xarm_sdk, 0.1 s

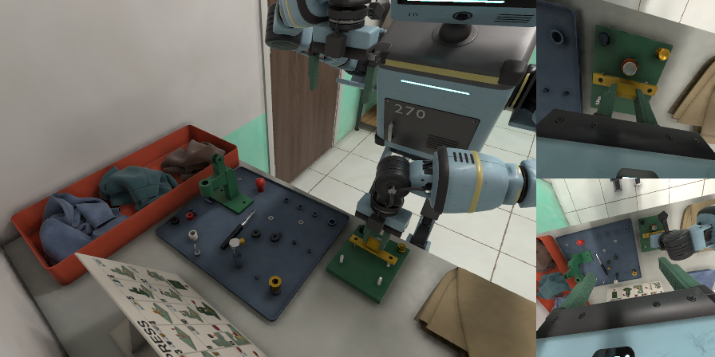R 483 -122 442, 0 0 -100, 0 100 0, 110. L 509 32 88, 0 0 -100, 5 100 0, 31. Base. Camera 1033 134 701, -59 -50 -64, -61 79 -5
right.set_servo_cartesian([483.1, -122.4, 442.1, -180.0, 0.0, 179.9])
right.set_gripper_position(850)
left.set_servo_cartesian([509.4, 32.0, 88.0, -179.9, 0.0, 177.4])
left.set_gripper_position(239)
base.move(0.0, 0.0, 0.0)

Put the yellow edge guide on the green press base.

right.set_servo_cartesian([483.0, -122.7, 442.1, -180.0, 0.0, 179.9])
left.set_servo_cartesian([509.5, 32.1, 83.0, -179.9, -0.3, 177.4])
left.set_gripper_position(0)
base.move(-0.1, 0.0, 0.0)
